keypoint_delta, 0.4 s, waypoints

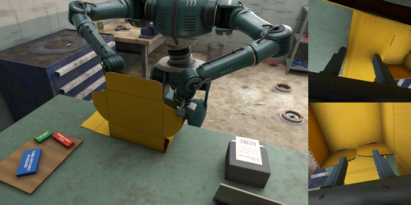R -149 510 711, -1 100 -2, -38 -2 -92, 51. L 61 508 629, -26 96 11, -88 -28 38, 55. Base. Camera 592, 0 55 84, 100 0 0

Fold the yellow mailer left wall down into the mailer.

R499510500499500499504502507 L479519525521518455517494455 B500500500
